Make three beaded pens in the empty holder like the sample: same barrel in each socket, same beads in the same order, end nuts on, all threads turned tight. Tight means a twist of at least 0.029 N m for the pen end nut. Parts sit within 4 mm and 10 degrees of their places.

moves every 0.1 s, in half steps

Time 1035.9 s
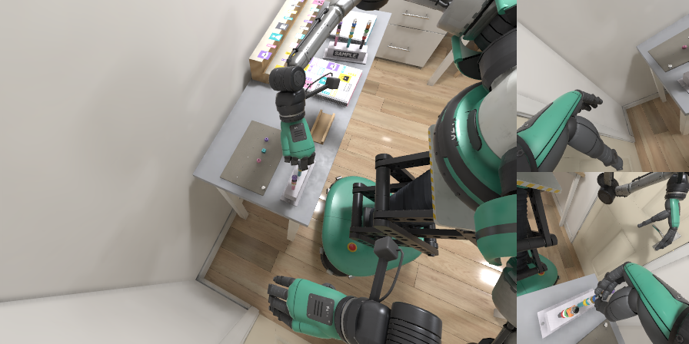C566 R520644317500600501514501401004t515537624i524556625m507554625r490540559l479540554e565583404 L516631237501600500598499479096t515512623i521394624m504394625r487393622l472396602e592639200

R503498499499596502500
R503500499499582502500e523434512
R503500499500576500500r499501499l500501499
R503500499498572499500e509454493
R503500499498572499500e501480494
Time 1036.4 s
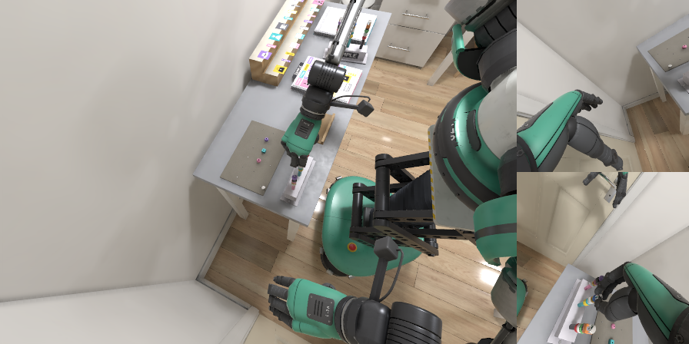C566 R520644317500600501443501418004t515537624i524556625m507554625r490541557l478541552e571568408 L516631237501600500598499479096t515512623i521394624m504394625r487393622l472396602e591639200

R503500499500574500500i499495498m499496499r500501499l500501499
R501500498500584500500
R499500497500596500500
R499500497500606500500e456500441
R499500497500612500500
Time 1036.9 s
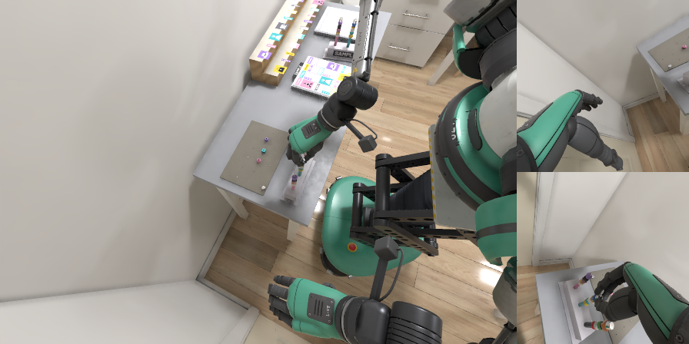C566 R521644317501600499402500480003t515537624i524556625m506554625r490542556l478542551e565567401 L516631237501600500598499479096t515512623i521394624m504394625r487393622l472396602e591639200

R498500499502618501500e443504404
R498500499503618499500
R501500498501604498500e460514411
R501500498501584498500
R501500498501552498500
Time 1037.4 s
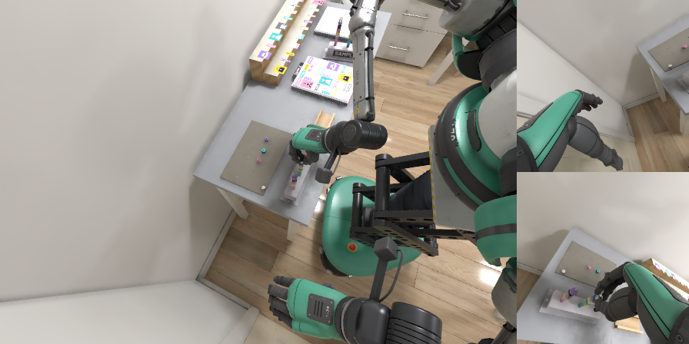C566 R520644317499600499425500566003t514537624i524556625m506554625r490542556l478542551e554570380 L516631237501600500598499479096t515512623i521394624m504394625r487393622l472396602e591639200

R503500499501522498500
R502500501
hold
hold
R500500500500506500500t501507498i499496499m500498499r500501500
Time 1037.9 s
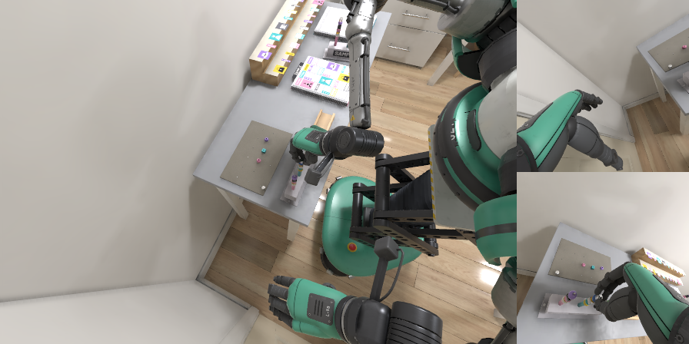C566 R520644317500600500431500573003t514537624i524556625m506554625r490542556l478542551e553571378 L516631237501600500598499479096t515512623i521394624m504394625r487393622l472396602e591639200

Rt501503499i499498499m500499499
R501500498500482500500t500499500i500501500m500501500r500499500
R500500500500450500500m500501500r500499500e514482531
R501500503500418500500t500498500i500502500m500502500
R502498504500396500500t500498500i500502500m500503500
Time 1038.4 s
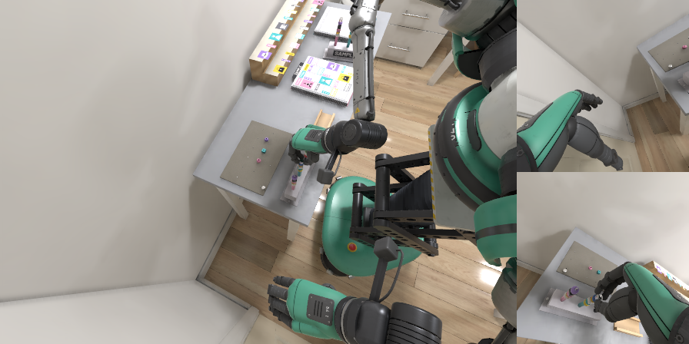C566 R520644317500600500414500551006t515535624i524558625m506555625r490542556l478542551e556569384 L515631237501600500598499479096t515512623i521394624m504394625r487393622l472396602e591639200

R503500502500384500500t500496500i500504500m500505500e548490596
R502500501500380500500
R500498500499380502500t500499500i500503500m500505500r500499502l500499502e557498585
R501498503497384501500t500499500r500499506l500499503e551490563
R499498502497400501500l501498506
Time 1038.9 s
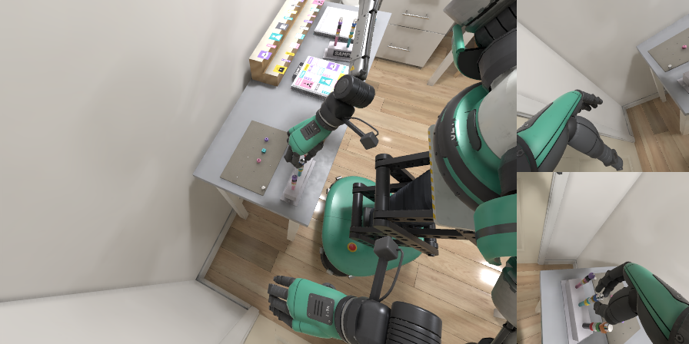C566 R521644317501600501412501452015t514532624i524562625m506562625r490541558l478541552e568567405 L516631237501600500598499479096t515512623i521394624m504394625r487393622l472396602e591639200

R497496501497418501500l500499503
R497500501499430502500r500500502
R496498500499430502500m501501500r500500502l500500502e500540516
R497498501500428500500e493578516
R499498502500426500500r500500502e486602508
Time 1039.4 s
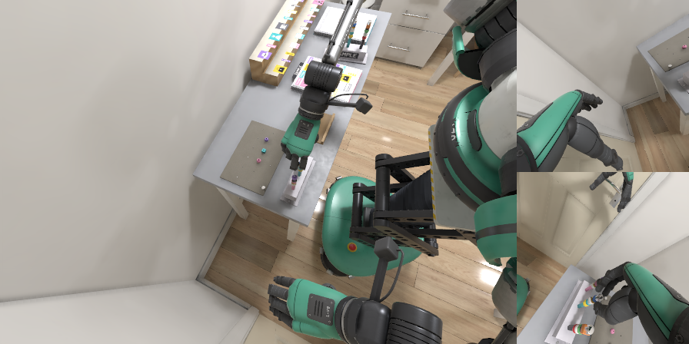C566 R520644317500600501460501408016t514531624i524562625m506563625r490541563l478540557e570574409 L516631237501600500598499479096t515512623i521394624m504394625r487393622l472396602e591639200

R499498502500418500500r500500502l500500502e478600489
R499500502500400500500r500500502
R498502499500386500500
R497500498499382502500l501499501
R499500497499382502500e446512407
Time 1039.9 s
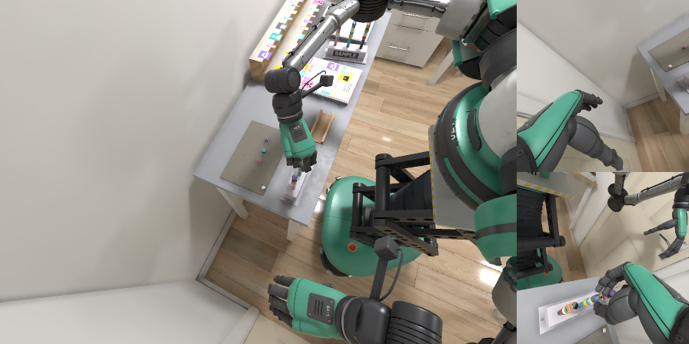C566 R520644317500600500545500411017t514531624i524562625m507563625r490541566l478540559e561592399 L516631237501600500598499479096t515512623i521394624m504394625r487393622l472396602e591639200

R501500498502380501500e447492397
R498500499502380501500t501503500i499496500m500496500e455480392
R498500499503380502500
R498500499503390502500i500496500m500496500e476482407
R500500500503410502500t500503500i500495500m500496500e485474428
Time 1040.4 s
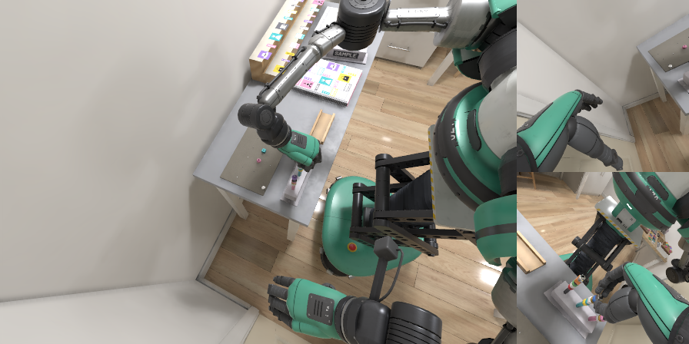C566 R520644317501600498600499492010t515534624i524558625m507560625r490541566l479539560e551590374 L515631237501600500598499479096t515512623i521394624m504394625r487393622l472396602e591639200

R499500502503438502500m500496500e493468454
R499498502503470502500t500503500i500495500m500496500
R499500502502502501500t500498500m499500500
R499500502502534501500t500503499i499498499m500499499
R499500502499564502500t501508497i499498498m500497498r500500497l500500498e507504546
